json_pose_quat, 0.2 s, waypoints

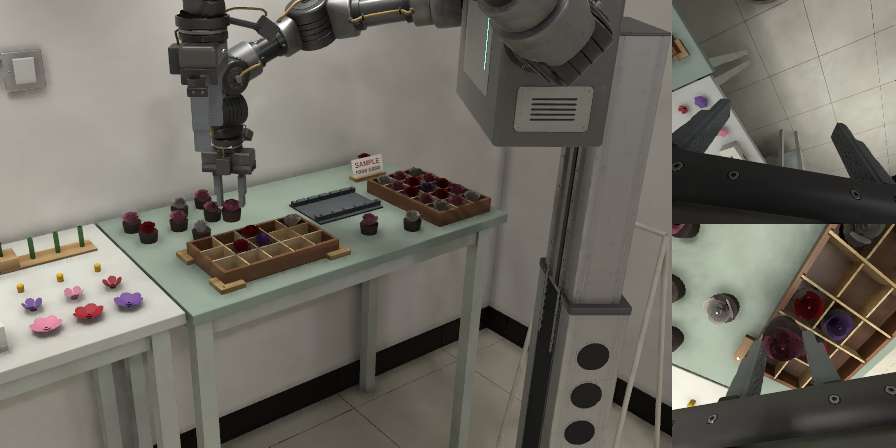R 607 -260 120, 0 0 -100, -99 17 0, 40. L 555 304 453, 0 0 -100, 0 100 0, 110. Base. Camera 400 1273 738, -2 -91 -40, -100 2 1
{"right": {"position": [0.607, -0.260, 0.120], "rotation": [0.002, 0.644, -0.765, -0.001], "gripper": 0.040}, "left": {"position": [0.555, 0.304, 0.453], "rotation": [0.000, 0.000, -1.000, 0.000], "gripper": 0.110}, "base": [0.000, 0.000, 0.000]}

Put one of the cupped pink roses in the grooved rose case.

{"right": {"position": [0.612, -0.236, 0.118], "gripper": 0.037}}
